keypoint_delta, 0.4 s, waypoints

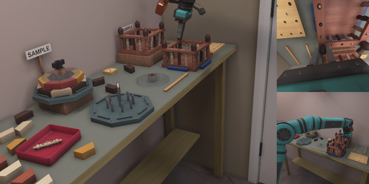R 163 351 1407, -22 97 10, -43 0 -90, 22. Camera 1324, -4 41 91, 100 9 0

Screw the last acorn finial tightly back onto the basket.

R480499483538501498535501564
